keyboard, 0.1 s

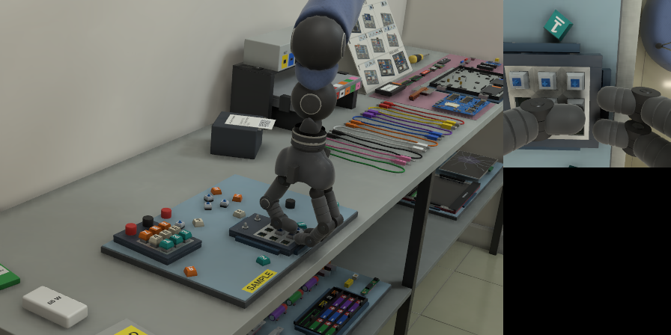R 125 620 1237, -2 100 1, 83 2 -56, 7, tips 0 -13 151, 15 17 161, -15 16 160. Base. Camera 654, 3 37 93, 100 -7 0

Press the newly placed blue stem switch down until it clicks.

> a2 r14 z14 thumb 0 -2 1
